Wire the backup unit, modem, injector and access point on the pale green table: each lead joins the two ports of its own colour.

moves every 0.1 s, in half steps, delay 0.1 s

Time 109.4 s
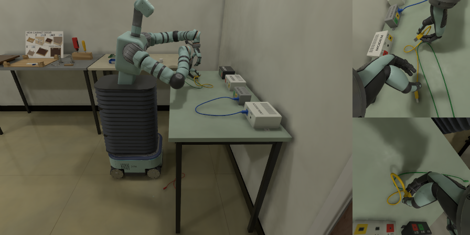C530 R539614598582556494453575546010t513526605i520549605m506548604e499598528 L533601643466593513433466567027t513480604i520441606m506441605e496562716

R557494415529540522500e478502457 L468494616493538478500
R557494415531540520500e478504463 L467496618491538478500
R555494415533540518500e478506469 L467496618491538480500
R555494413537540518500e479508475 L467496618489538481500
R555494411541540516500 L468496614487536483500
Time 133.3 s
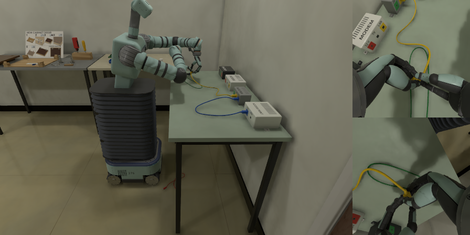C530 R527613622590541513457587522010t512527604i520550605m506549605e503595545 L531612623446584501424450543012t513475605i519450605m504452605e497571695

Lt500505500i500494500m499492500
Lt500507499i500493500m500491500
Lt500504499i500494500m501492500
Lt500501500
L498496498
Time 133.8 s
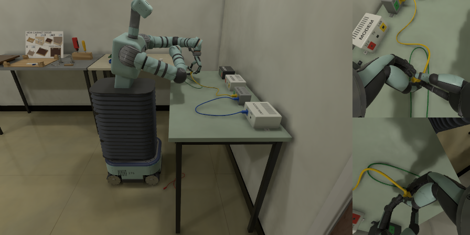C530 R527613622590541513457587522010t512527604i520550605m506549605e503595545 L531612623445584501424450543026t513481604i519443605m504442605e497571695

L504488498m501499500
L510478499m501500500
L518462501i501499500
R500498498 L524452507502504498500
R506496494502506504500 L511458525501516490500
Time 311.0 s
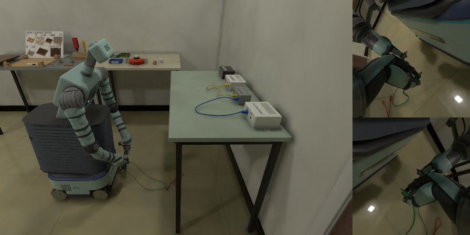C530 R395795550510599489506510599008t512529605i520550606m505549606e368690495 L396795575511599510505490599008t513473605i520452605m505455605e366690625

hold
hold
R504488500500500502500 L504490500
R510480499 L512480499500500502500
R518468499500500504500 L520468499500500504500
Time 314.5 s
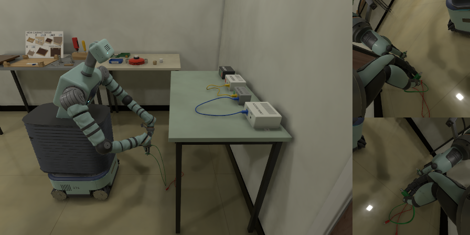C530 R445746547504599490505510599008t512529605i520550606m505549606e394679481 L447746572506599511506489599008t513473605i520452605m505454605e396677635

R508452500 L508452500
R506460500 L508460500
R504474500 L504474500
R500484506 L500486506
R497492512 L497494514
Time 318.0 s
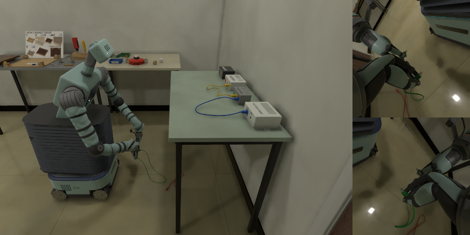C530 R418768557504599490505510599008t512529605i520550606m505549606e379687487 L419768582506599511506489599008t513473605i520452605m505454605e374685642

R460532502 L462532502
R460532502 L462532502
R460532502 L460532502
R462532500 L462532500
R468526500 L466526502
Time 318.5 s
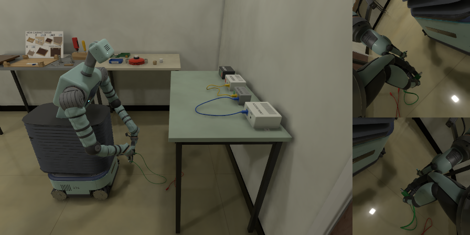C530 R407778558504599489505510599008t512529605i520550606m505549606e373689490 L409778583506599511506489599008t513473605i520452605m505454605e368687640

R474520501 L474520501
R482512501 L484512501
R490506501 L490506501
R490510501 L488508501
R486516501 L484516501
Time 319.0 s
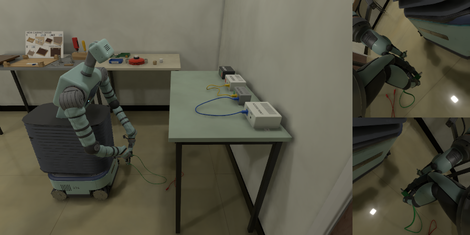C530 R402783558504599490505510599008t512529605i520550606m505549606e371690493 L404783583506599511506489599008t513473605i520452605m505454605e366688638

R478526501 L478526499
R472530502 L474532499500500500500
R482518501 L482518501
L494502500
hold
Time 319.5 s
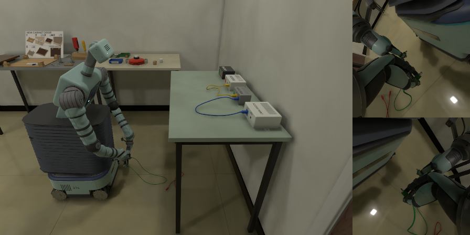C530 R397789559505599490505510599008t512529605i520550606m505549606e371690498 L399789583506599511506489599008t513473605i520452605m505454605e365689634

hold
R486512499 L488512501
R476528499 L478528501498498500500
R482522501 L482524501
R490510499498500500500 L490512499
R494502498 L494502500
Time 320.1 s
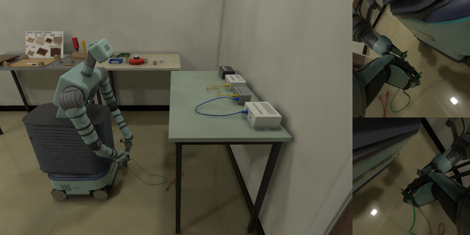C530 R394794559504599490505510599008t512529605i520550606m505549606e371690502 L395794583506599510505490599008t513473605i520452605m505454605e364690631

R498498500
hold
hold
B501499500
B509495500
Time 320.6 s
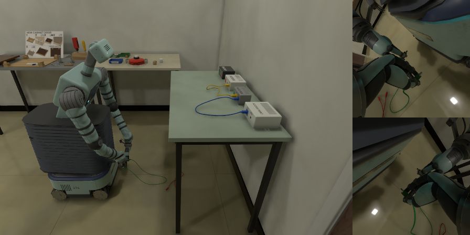C530 R393795558504599489505511599008t512529605i520550606m505549606e372689503 L395795584506599510505490599008t513473605i520452605m505454605e364690630

B522488500
B533482500
B538480499
B534482499
L498496500 B523487500
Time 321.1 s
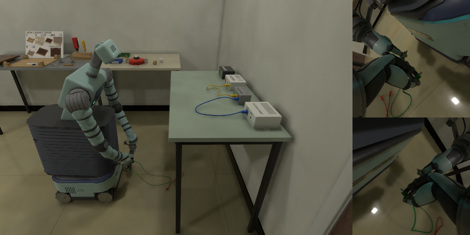C530 R406795551504599489505511599008t512529605i520550606m505549606e385689497 L408795576505599510505490599008t513473605i520452605m505454605e378690623

hold
hold
R496492500
hold
hold
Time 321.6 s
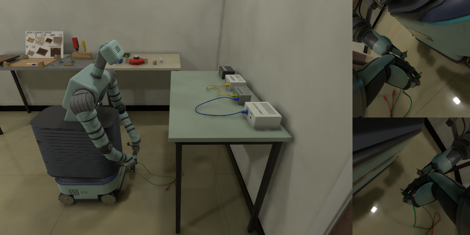C530 R412795548505599489505511599008t512529605i520550606m505549606e390689493 L413795573506599510505490599008t513473605i520452605m505454605e383690620

hold
hold
hold
B494500500
B482499500
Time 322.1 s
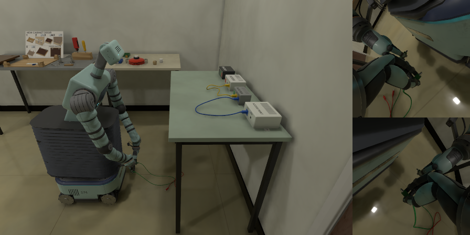C530 R412795548504599489505511599008t512529605i520550606m505549606e390689493 L413795573506599510505490599008t513473605i520452605m505454605e383690620

Rt501511496i499495498m500493496 B467497500
B454496500
B447496500
B448497500
B454497500
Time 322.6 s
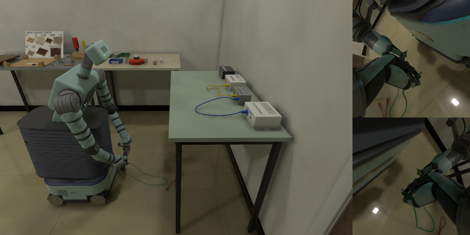C530 R390795546505599489505511599007t512529604i520549605m506548605e371690491 L391795571506599510505490599008t513473605i520452605m505454605e364690618

B465497500
B480498500
hold
hold
hold
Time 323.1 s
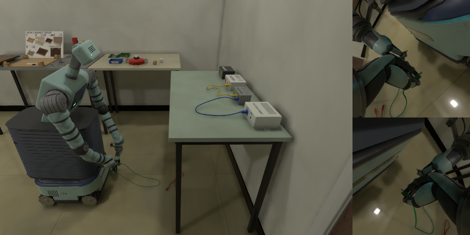C530 R377795545504599489505511599007t512528604i520549605m506548605e355689490 L378795570506599510505490599008t513473605i520452605m505454605e348690616

Lt498487496
hold
hold
hold
hold
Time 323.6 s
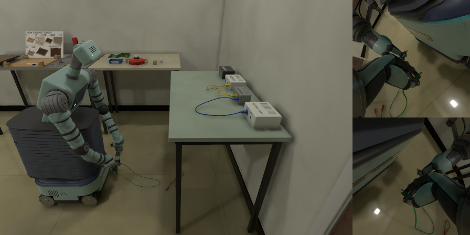C530 R377795545504599489505511599007t512528604i520549605m506548605e355689490 L379795570506599510505490599008t512473605i520452605m505454605e348690617

B505500500
B517500500
B532500500
B545499501
B553499501
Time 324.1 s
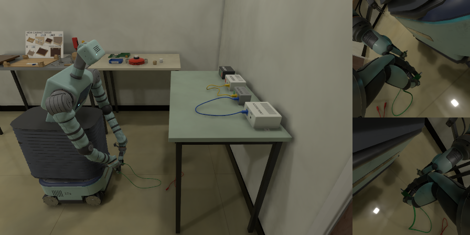C530 R387795545504599489505511599007t512528604i520549605m506548605e363689490 L388795570506599510505490599008t512473605i520452605m505454605e356690617

B555499500
B554500500
B548500501
B537500500
B523499500
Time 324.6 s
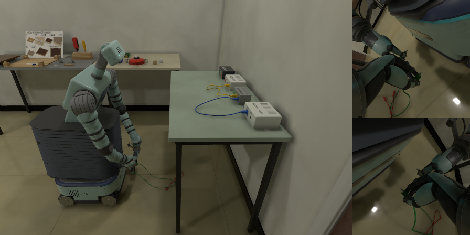C530 R415795546504599489505511599007t512528604i520549605m506548605e392689490 L417795571505599510505490599008t512473605i520452605m505454605e384690617

B509499500
hold
hold
hold
hold
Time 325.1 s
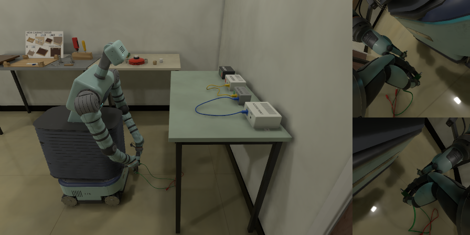C530 R419795545504599489505511599007t512528604i520549605m506548605e397689490 L421795570506599510505490599008t512473605i520452605m505454605e390690617

hold
hold
B502500500
B510503500
B523507500
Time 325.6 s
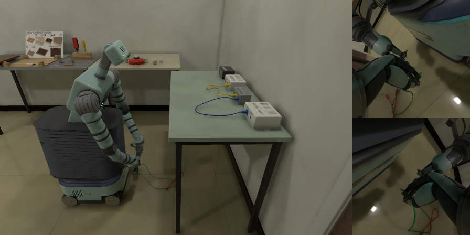C530 R420795545504599489505511599007t512528604i520549605m506548605e398689490 L421795570506599510505490599008t512473605i520452605m505454605e390690617

Rt502512496i499496499 B531509500
Lt500488496 B528508500
B516504500
hold
hold
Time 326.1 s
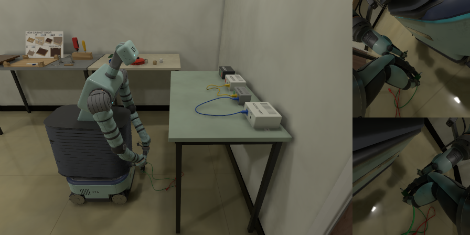C530 R432795549504599489505511599008t513529604i520550606m506548605e410690494 L434795574505599510505490599008t512473605i520453605m505454605e403690621

hold
hold
hold
hold
hold
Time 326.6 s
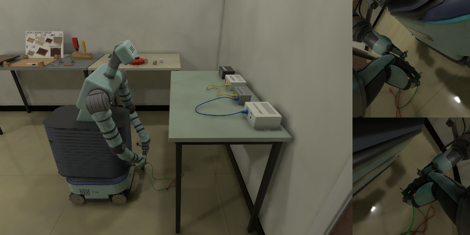C530 R432795549504599489505511599008t513529604i520550606m506548605e410690494 L433795574506599510505490599008t512473605i520453605m505454605e403690620

R502492496500498500500
R505490490500494500500
R509486481498490498500 L498496500
R515480475498486498500
R518476469498482500500
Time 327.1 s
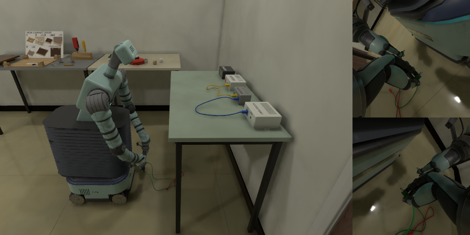C530 R433793546505599488499512599008t513529604i520550606m506548605e411689490 L433795574506599510505490599008t512473605i520453605m505454605e403690620

R520476467498480500500 L498496498
R520476467500480498500t500511496m499494497
R520476467500480498500 L498496500
R520476467498480498500
R520476467498482498500 L498496500
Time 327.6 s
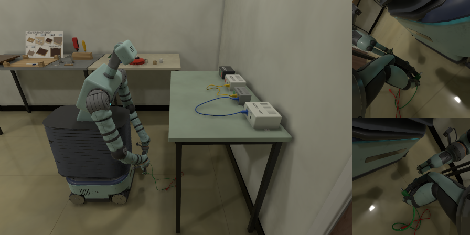C530 R439787537509599488481513597008t513529604i520550606m505548605e416688479 L433795574506599510505490599008t512473605i520453605m505454605e402690620

R520476467498482498500
R520476467498480498500 L498498500
R522476467498480498500 L498498500500502500500
R522476467498480498500
R520476467500480498500 L498496500
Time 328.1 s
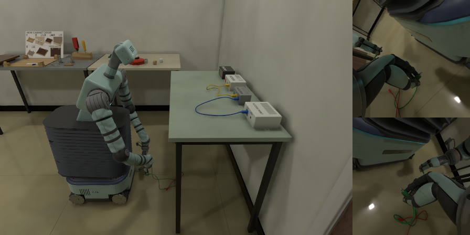C530 R445782528513598488463516592008t513529604i520550606m505548605e421684470 L432795574506599510506490599008t512473605i520453605m505454605e402690620

R520476467500482498500
R518478469498482498500 L498496500
R517480473498484500500
R513486481500488500500 L498496498
R507490488500492498500t499511497
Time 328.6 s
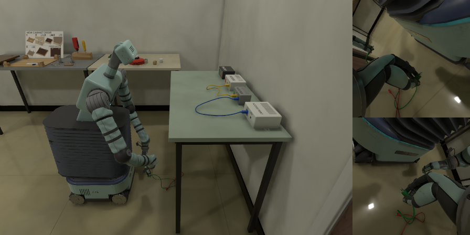C530 R451776519516598490449517584008t513529604i520550606m505548605e426680464 L432795574506599510506490599008t512473605i520453605m505454605e402690620

L498496500
R500496498
hold
hold
R500496498500498500500
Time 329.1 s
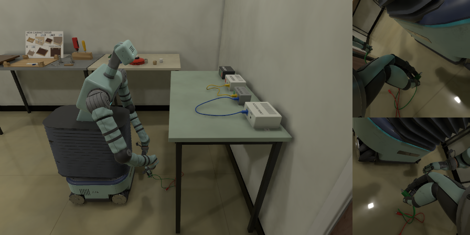C530 R452776518517598490447517583008t512529604i520549605m505548605e426679462 L432795574506599510506490599008t512473605i520453605m505454605e402690621

R502494492500496498500
R505490484502492496500
R507488480504488496500
R509488475504484496500
R510488471504484496500 Lt501487496
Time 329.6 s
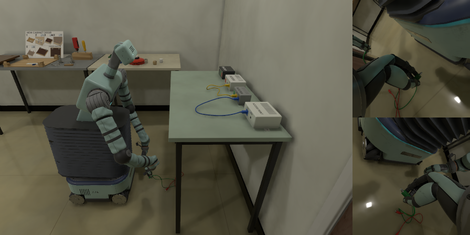C530 R453774515520598494441517579008t512529604i520549605m505548605e427678460 L432795574506599510506490599008t512473605i520453605m505454605e402690621

R512486469504484494500 L500496500502500498500
R510486469504482494500
R510486469506482496500 L500496500500500500500
R512486469506484496500
R512486469504482494500
